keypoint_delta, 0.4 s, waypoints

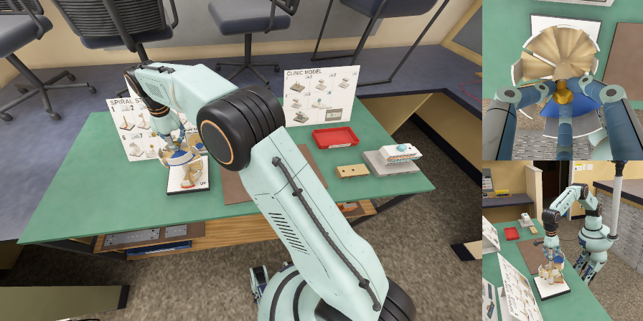R -248 492 431, -1 100 0, 95 1 -30, 19, tips 0 -17 146, 17 4 146, -13 13 146. Base. Camera 726, 0 81 58, 100 0 0

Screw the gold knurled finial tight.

R501500501517499500481499497t500515493i475502489m512476488 B500500500
